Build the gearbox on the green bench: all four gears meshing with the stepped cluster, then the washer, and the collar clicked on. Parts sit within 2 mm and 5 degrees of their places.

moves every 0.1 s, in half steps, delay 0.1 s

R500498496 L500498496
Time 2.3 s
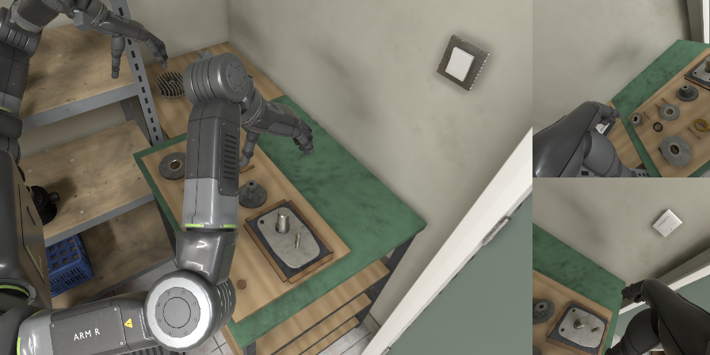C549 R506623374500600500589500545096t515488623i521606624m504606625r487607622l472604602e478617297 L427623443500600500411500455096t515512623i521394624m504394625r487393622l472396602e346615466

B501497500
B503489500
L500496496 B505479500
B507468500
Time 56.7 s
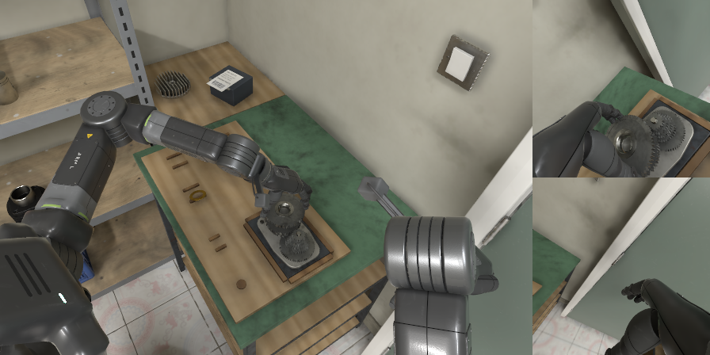C549 R562623308500600500589500545096t515488623i521606624m504606625r487607622l472604602e534617230 L515678381500600500405500469089t516506625i524402626m506402625r490458556l478458551e418629403

L498506498
L498506498t502467502i498519501r500499500
L498510496
L500512496
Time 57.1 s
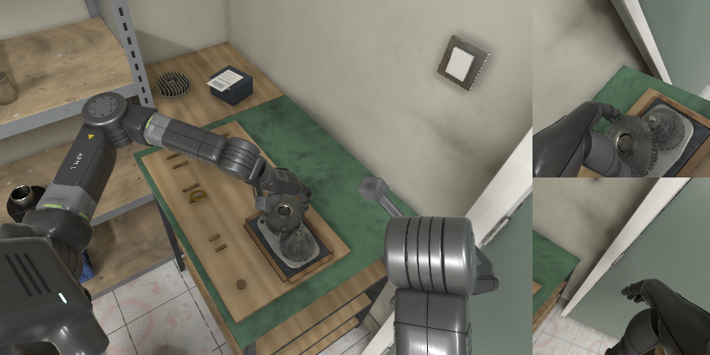C549 R562623308500600500589500545096t515488623i521606624m504606625r487607622l472604602e534617230 L515680381499600500405499469089t516506625i524402625m506402625r490457556l478458551e418630403

L500516496
L500518496
L498514496
L498506498
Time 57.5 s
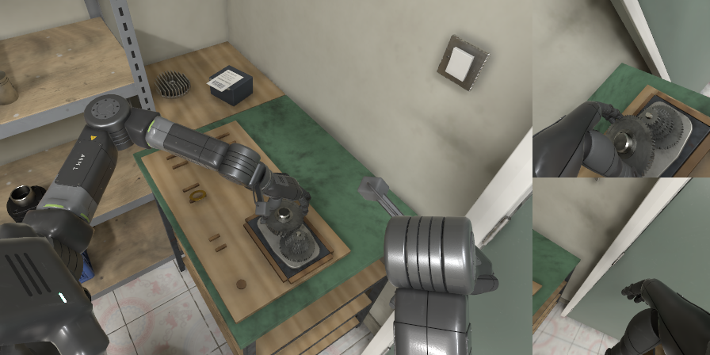C549 R562623308500600500589500545096t515488623i521606624m504606625r487607622l472604602e534617230 L515684381499600500405499469089t516506625i524402625m506402625r490457556l478458551e418632403

L500500498
hold
hold
hold
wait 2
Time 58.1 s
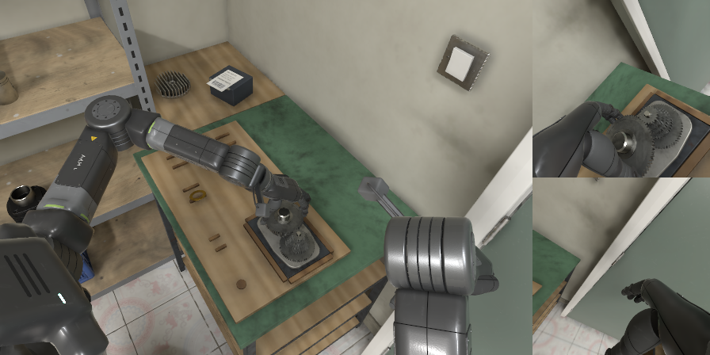C549 R562623308500600500589500545096t515488623i521606624m504606625r487607622l472604602e534617230 L515686381499600500405499469089t516506625i524402625m506402625r490457556l478458551e418633403

L498500496t500483502i499509501m500508500
L498502496t499500500i500501500m500501500
L498500498t500501500i500499500m500499500
L498498498t501501500i500498500m500498500
L498496498t501501500i500498500m500498500
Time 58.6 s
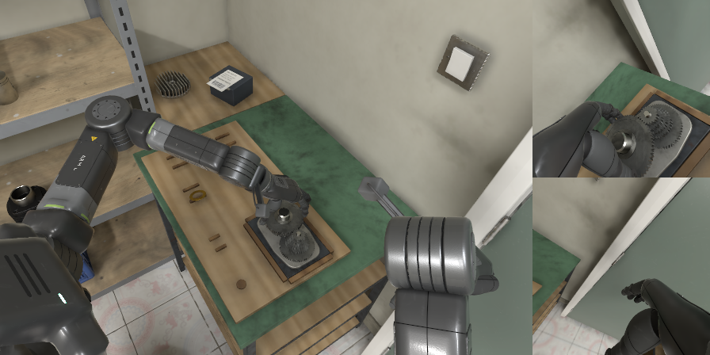C549 R562623308500600500589500545096t515488623i521606624m504606625r487607622l472604602e534617230 L515686381499600500405499469094t516509624i524400625m506401625r490457556l478458551e418633403

L498492498i500498500m500497500
L500484498t500502499i500495499m500494500r500502503l500501503
L500476498t499502499r500503504
L500464496t499502499r500502506l501502506e500484498
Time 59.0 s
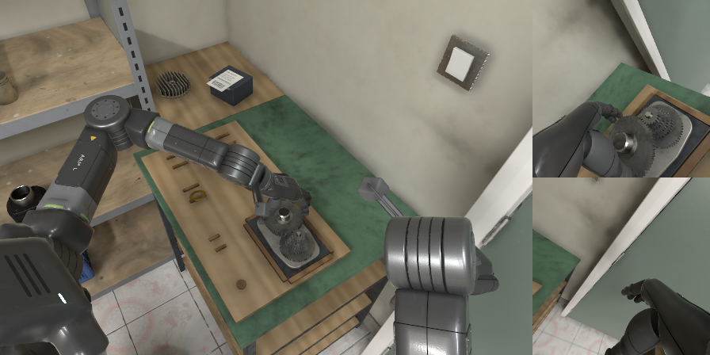C549 R562623308500600500589500545096t515488623i521606624m504606625r487607622l472604602e534617230 L515684381499600500405499469096t516510624i524396624m506396625r490458558l478459552e418632403

L498454496i500499500l501501503e502478496
L500452498l500500502
L500462498r500500502l500500502
L500476498r500501503
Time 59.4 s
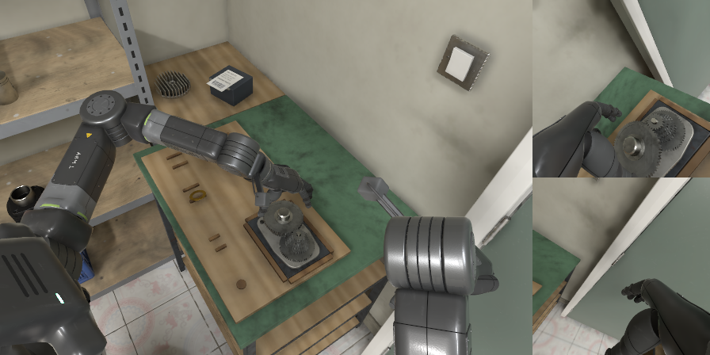C549 R561623308500600500589500545096t515488623i521606624m504606625r487607622l472604602e534616230 L515676381499600500405499469096t516512623i524394624m506394625r490459562l478460556e418629403

Lr500500502
Lr500500502l500500502
hold
hold
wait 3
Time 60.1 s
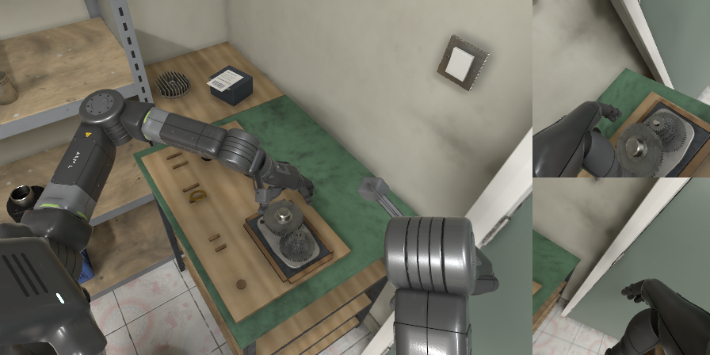C549 R562623308500600500589500545096t515488623i521606624m504606625r487607622l472604602e534617230 L515674381499600500405499469096t515512623i524394624m506394625r490460566l478460559e418628403

hold
Li498500500m500512501
Li495500500m499543488
Li493500500m500559464
Li494501500m500545455
Li496501500m501520465
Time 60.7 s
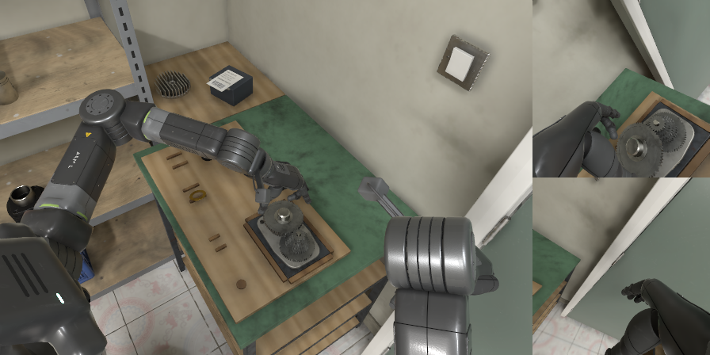C549 R562623308500600500589500545096t515488623i521606624m504606625r487607622l472604602e534617230 L515674381499600500405499469076t515512623i518394624m505447603r490460566l478460559e418628403

Lm501505484
Lm501502493
Lm500500495
Lm500500497
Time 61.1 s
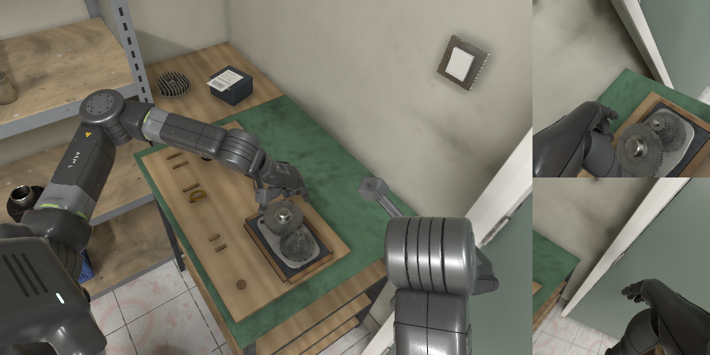C549 R562623308500600500589500545096t515488623i521606624m504606625r487607622l472604602e534617230 L515674381499600500405499469071t515512623i515395624m506457577r490460566l478460559e418628403

hold
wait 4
L486488503498500498500t500490501i500505501
L473482512496500496500t500485501i500510501
L452486523494498496500t500484497i500512501
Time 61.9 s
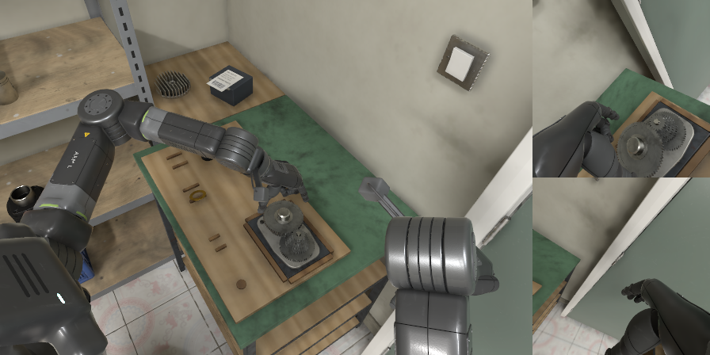C549 R562623308500600500589500545096t515488623i521606624m504606625r487607622l472604602e534617230 L513673382500600499405500469064t516507624i515398625m506457575r490460566l478460559e417628403

L434496531494498496500t500487491i500513495
L420508538494498494500t500487483i500513488
L413516542492498495500i500513483
L407524547492498495500t500492500i501509497m500500499r500500499
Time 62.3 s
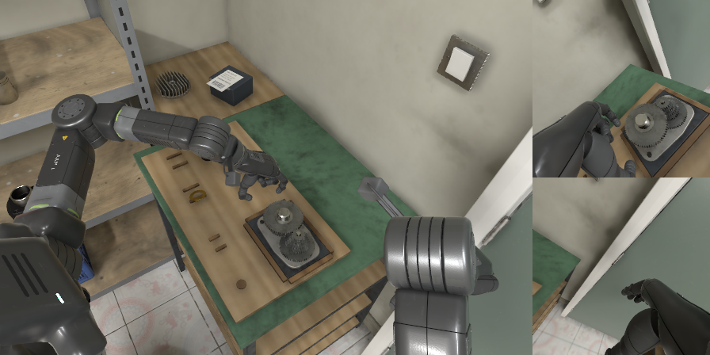C549 R561623308500600500589500545096t515488623i521606624m504606625r487607622l472604602e534617230 L500674388504600494405502468035t516487612i515417617m506457575r490460566l478460559e401633404

L409526545492500495500t500500499i500499498m500500499r500500501
L409530543492500497500t500498499i500501499
L411530544492498497500t500490494i501511493m500500498r500500499l501500499
L413534542492498497500t500501498i500500497m500500501r499500500l501500500
